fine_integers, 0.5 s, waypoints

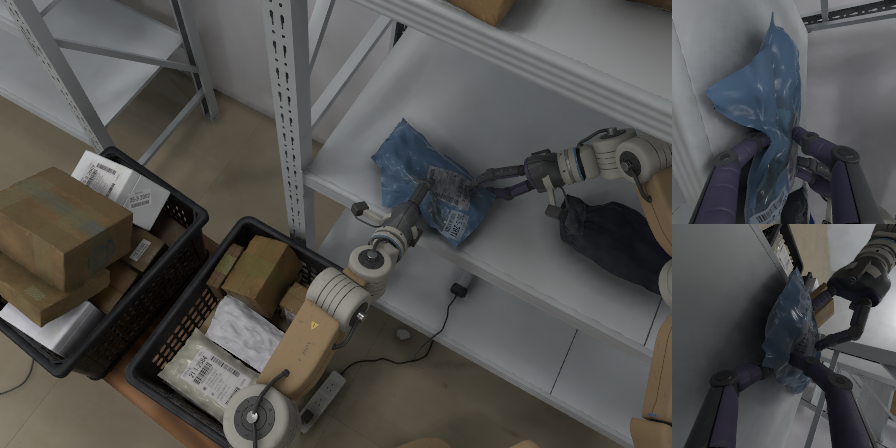R 564 -311 597, 33 76 -56, 18 53 83, 8, tips 0 -12 145, 0 12 146. L 596 -222 598, 57 -75 -34, 20 -27 94, 13, tips 0 16 146, 0 -14 145. Camera 183 137 1536, 39 -18 -90, -37 -93 2
56409,-31125,59707,4647,25611,13470,751,0,-1228,14453,0,1183,14569,59604,-22247,59789,18368,6165,4305,1300,0,1600,14618,0,-1360,14480

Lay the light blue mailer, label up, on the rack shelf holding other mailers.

56369,-31070,59741,4647,25611,13473,6472,0,-4504,14533,0,3634,14655,59527,-22232,60085,18356,6157,4319,6723,0,3748,14530,0,-4741,14528
